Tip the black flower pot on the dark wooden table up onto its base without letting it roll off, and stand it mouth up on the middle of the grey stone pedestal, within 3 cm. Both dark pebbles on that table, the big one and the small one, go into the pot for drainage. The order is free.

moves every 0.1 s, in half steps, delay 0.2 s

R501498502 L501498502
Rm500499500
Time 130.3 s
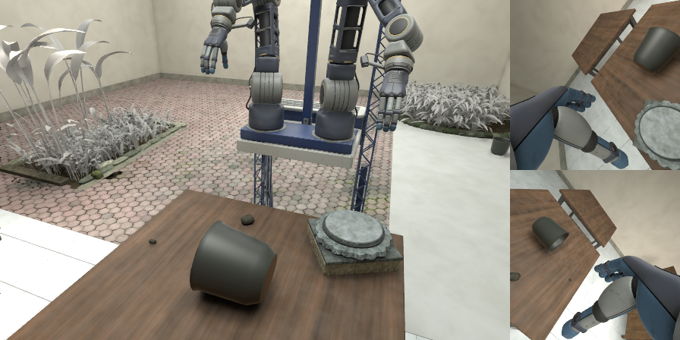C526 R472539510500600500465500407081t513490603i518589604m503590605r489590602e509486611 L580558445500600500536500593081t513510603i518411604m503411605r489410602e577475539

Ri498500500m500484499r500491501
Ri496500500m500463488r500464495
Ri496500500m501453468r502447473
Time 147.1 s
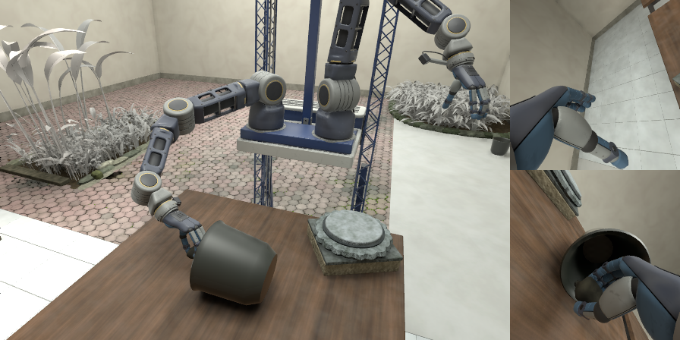C526 R464641419525591468585463462032t513515604i518562605m503559605r489556602e439581516 L640558469500600500471500596081t513510603i518411604m503411605r489410602e581475542

hold
R514500497498500501500
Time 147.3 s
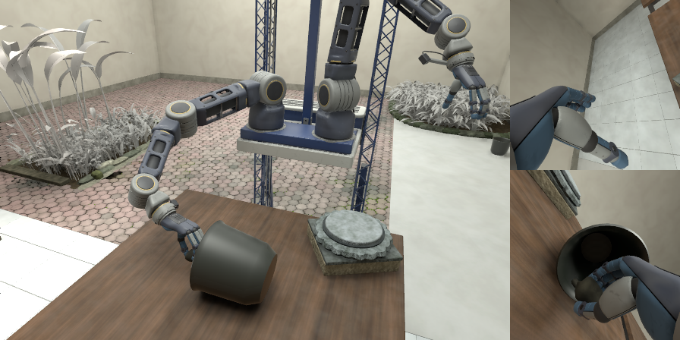C526 R463641418526591468585463463032t513515604i518562605m503559605r489556602e440581515 L640558469500600500471500596081t513510603i518411604m503411605r489410602e581475542

R530502488
R554506479
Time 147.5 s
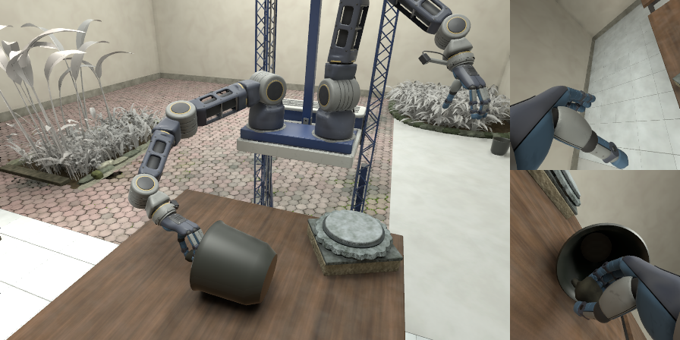C526 R464641418526591467585463463032t513515604i518562605m503559605r489556602e440581515 L640558469500600500471500596081t513510603i518411604m503411605r489410602e581475542

R568510471499500498500
R581514466497500497500
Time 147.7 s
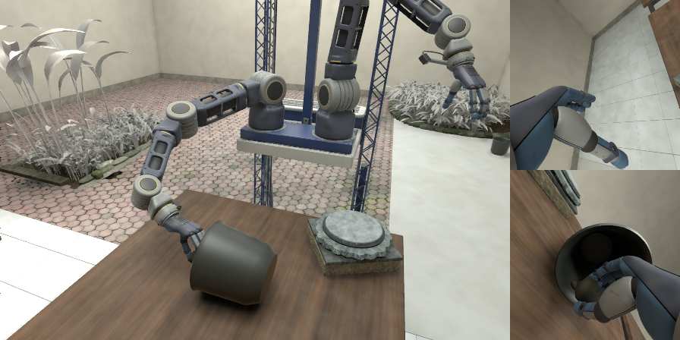C526 R468642416526591467585462463032t513515604i518562605m503559605r489556602e442582513 L640558469500600500471500596081t513510603i518411604m503411605r489410602e581475542

R584514463
R576516468497500497500
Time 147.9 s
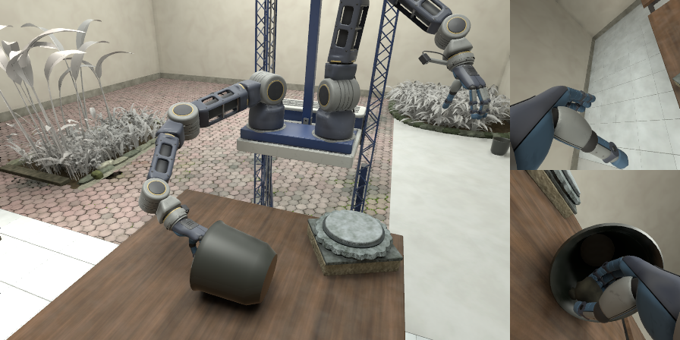C526 R478644411527590466585461463032t513515604i518562605m503559605r489556602e445583510 L640558469500600500471500596081t513510603i518411604m503411605r489410602e581475542

R562520476
R543520483
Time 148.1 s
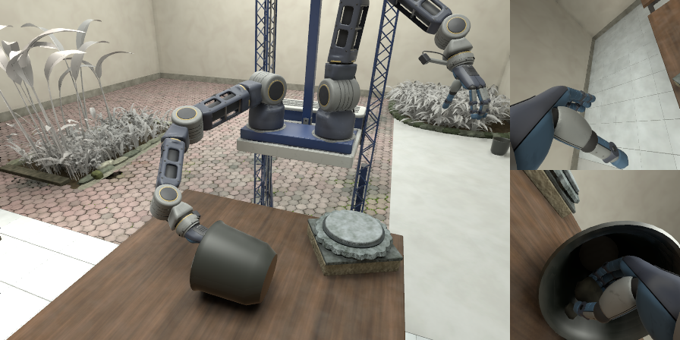C526 R486646407528590465584460464032t513515604i518562605m503559605r489556602e449585506 L640558469500600500471500596081t513510603i518411604m503411605r489410602e581475542

R529516491497500499500
R514508497t499515497i499492499
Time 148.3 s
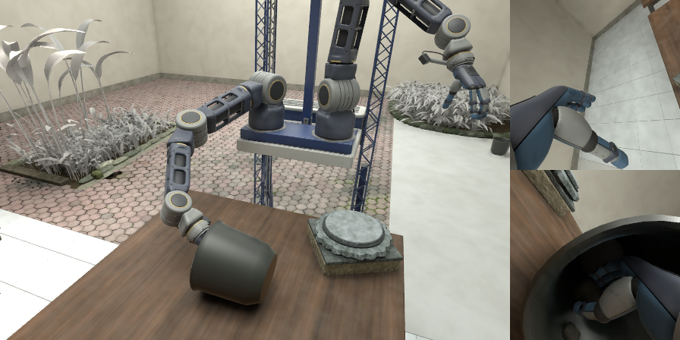C526 R490648406528589465584460464032t513515604i518562605m503559605r489556602e452587504 L640558469500600500471500596081t513510603i518411604m503411605r489410602e581475542

hold
hold
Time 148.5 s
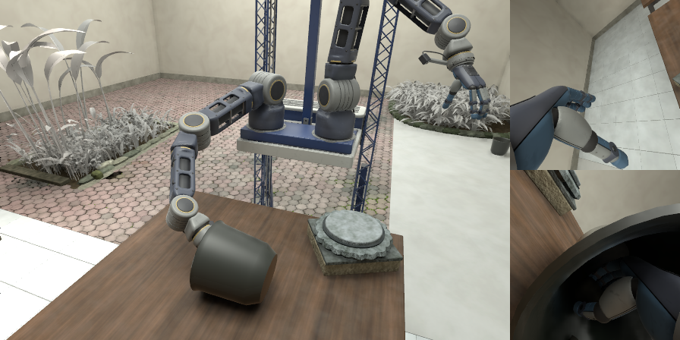C526 R493650405529589464584459464032t513515604i518561605m503559605r489556602e453588503 L640558469500600500471500596081t513510603i518411604m503411605r489410602e581475542

hold
hold
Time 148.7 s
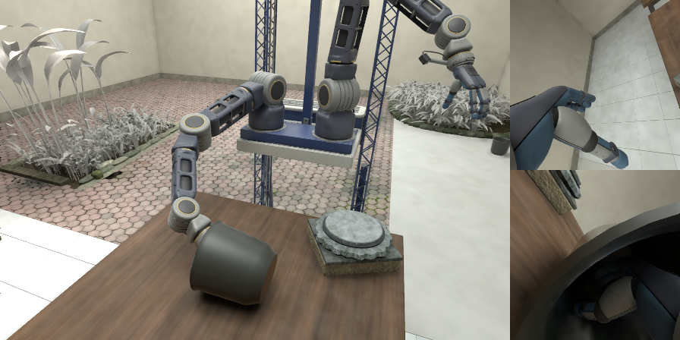C526 R493650405529589464584459464032t513515604i517561605m503559605r489556602e453588503 L640558469500600500471500596081t513510603i518411604m503411605r489410602e581475542

hold
R499498503
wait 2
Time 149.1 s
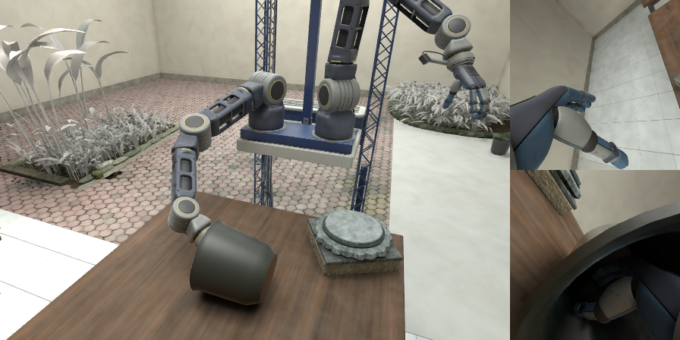C526 R493650405528589464584459464032t512515604i517561605m503559605r489556602e453588503 L640558469500600500471500596081t513510603i518411604m503411605r489410602e581475542

hold
Rt500508499i500496500m500498500r500498500
R501496502t500499500i500499500m500499500r500499500
R500494500t500498500i500502500m500502500r500502500
